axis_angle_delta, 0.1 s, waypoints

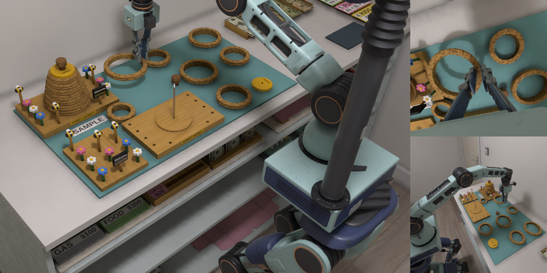R 723 66 88, 8 0 -100, 0 -100 0, 14. Base. Camera -430 916 1021, 52 -53 -67, -68 -73 5

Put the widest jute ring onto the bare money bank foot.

position: -7.8 0.6 5.2; rotation: 0.21 0.98 0.02 0.3; gripper: 0.0
base: 0.0 0.0 0.0
